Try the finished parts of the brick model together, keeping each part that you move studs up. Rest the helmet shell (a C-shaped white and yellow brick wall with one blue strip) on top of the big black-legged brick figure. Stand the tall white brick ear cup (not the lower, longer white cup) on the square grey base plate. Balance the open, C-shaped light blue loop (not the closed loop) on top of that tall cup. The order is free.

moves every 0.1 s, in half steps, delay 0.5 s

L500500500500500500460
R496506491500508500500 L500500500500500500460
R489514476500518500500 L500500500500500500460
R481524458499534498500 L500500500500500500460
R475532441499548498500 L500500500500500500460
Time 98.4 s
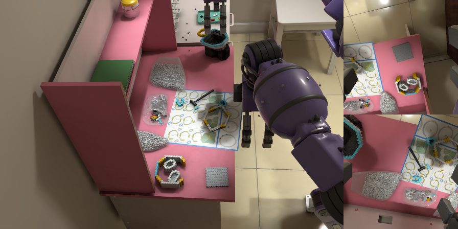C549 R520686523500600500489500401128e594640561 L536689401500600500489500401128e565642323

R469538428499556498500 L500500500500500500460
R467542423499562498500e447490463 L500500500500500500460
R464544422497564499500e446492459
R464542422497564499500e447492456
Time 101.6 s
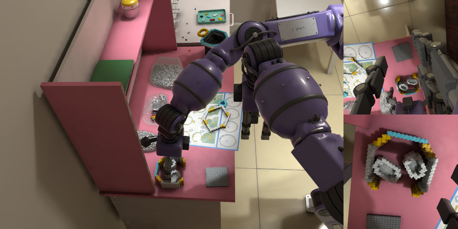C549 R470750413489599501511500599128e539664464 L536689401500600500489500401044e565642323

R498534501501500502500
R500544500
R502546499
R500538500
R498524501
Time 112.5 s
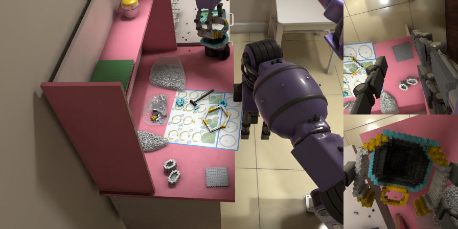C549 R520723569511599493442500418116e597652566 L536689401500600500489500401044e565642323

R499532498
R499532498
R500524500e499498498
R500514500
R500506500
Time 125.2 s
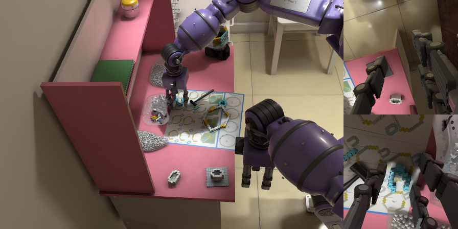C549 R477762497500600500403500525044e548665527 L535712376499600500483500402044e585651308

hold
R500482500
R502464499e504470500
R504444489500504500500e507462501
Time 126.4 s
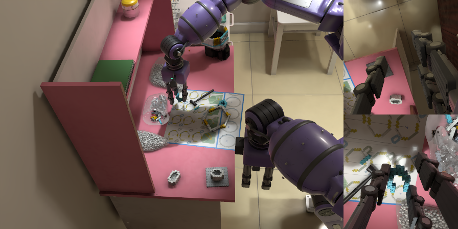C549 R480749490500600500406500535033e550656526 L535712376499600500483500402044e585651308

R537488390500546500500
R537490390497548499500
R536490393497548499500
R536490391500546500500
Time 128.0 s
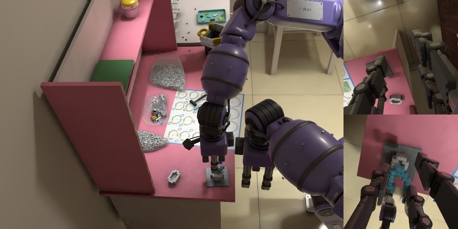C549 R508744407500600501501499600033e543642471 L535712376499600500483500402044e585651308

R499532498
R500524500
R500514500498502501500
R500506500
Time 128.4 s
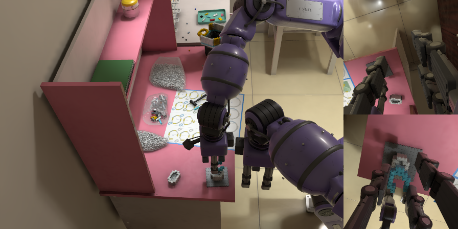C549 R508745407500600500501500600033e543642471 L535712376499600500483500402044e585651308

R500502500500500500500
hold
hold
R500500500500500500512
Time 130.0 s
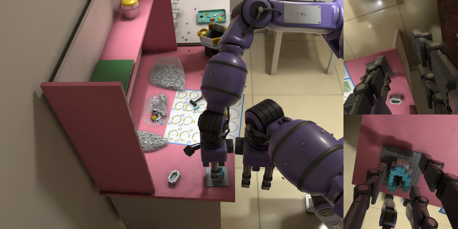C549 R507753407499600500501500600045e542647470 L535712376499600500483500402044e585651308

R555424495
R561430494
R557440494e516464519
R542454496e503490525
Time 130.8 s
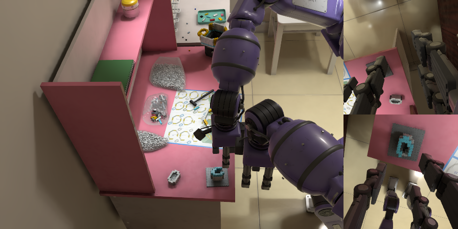C549 R518730406499600499501501600045e548630475 L535712376499600500483500402044e585651308

hold
hold
hold
hold
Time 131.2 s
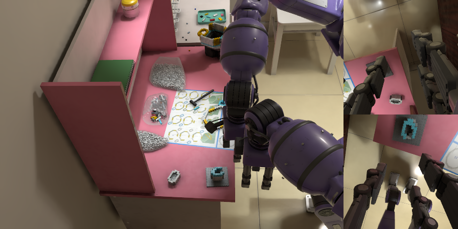C549 R525723405499600500501500600045e549629479 L535712376499600500483500402044e585651308

hold
hold
hold
hold
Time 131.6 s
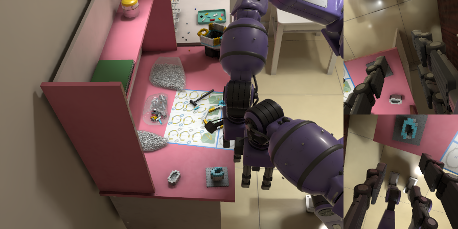C549 R525723405499600500501500600045e548629479 L535712376499600500483500402044e585651308

hold
hold
hold
hold
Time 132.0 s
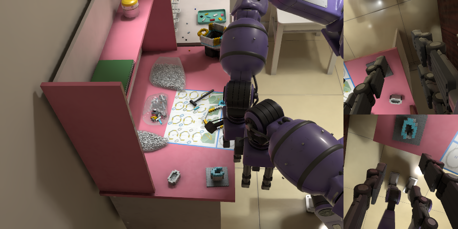C549 R525723405499600500501500600045e548629479 L535712376499600500483500402044e585651308

hold
hold
hold
hold
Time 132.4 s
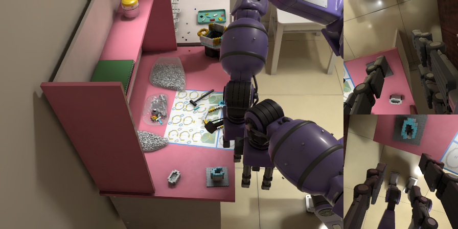C549 R525723405499600500501500600045e548629479 L535712376499600500483500402044e585651308

done
